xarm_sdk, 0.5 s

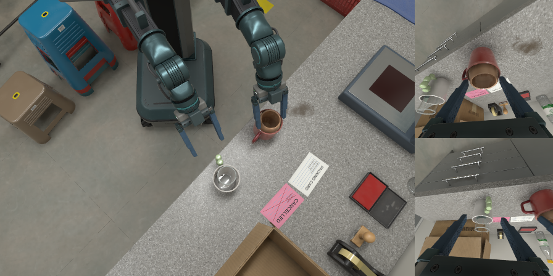R 670 184 138, 55 32 -77, -50 87 0, 80. L 594 380 111, 43 16 -89, -35 94 0, 73. Camera 883 182 947, -27 0 -96, 4 100 -1
right.set_servo_cartesian([670.0, 183.6, 138.1, 179.8, 39.3, -150.4])
right.set_gripper_position(850)
left.set_servo_cartesian([593.8, 379.9, 111.2, 179.8, 27.5, -159.7])
left.set_gripper_position(773)

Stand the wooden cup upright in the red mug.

right.set_servo_cartesian([669.9, 183.5, 138.0, 179.8, 39.3, -150.4])
left.set_servo_cartesian([592.3, 380.3, 120.5, 179.9, 32.0, -159.1])
left.set_gripper_position(772)
